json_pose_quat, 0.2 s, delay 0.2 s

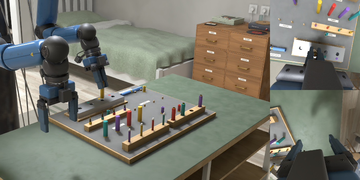R 611 -187 975, 0 0 -100, 0 -100 0, 94. L 394 190 936, 42 0 -91, 0 -100 0, 13. Base. Camera 1453 -784 1474, -63 69 -36, 73 68 3
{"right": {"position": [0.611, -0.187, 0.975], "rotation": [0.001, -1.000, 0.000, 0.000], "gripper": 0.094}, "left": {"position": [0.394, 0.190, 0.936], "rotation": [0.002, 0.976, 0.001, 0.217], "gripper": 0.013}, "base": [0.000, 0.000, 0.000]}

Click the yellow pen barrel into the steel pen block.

{"right": {"position": [0.611, -0.187, 0.976]}, "left": {"position": [0.394, 0.191, 0.935], "gripper": 0.000}}
